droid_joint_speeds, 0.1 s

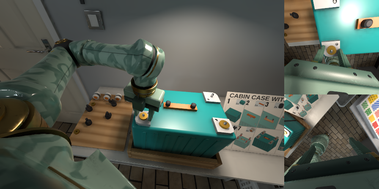R joints 117 -23 67 96 -2 159 28, 415 -391 500, 0 0 -100, 0 -100 0, 110. L joints 91 53 -75 139 137 -123 -38, 332 191 285, 0 0 -100, 22 -98 0, 42. Torso joints 305. Base. Head 38 45. Camera 143 50 623, 56 43 -71, 61 -79 0

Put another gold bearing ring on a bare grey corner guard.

[0.00, 0.00, 0.00, 0.00, 0.00, 0.00, 0.00, 0.00, 0.14, 0.00, 0.01, 0.00, 0.16, -0.02, 0.03, 0.62, 0.000, 0.000, 0.000, 0.00, 0.00, 0.00]
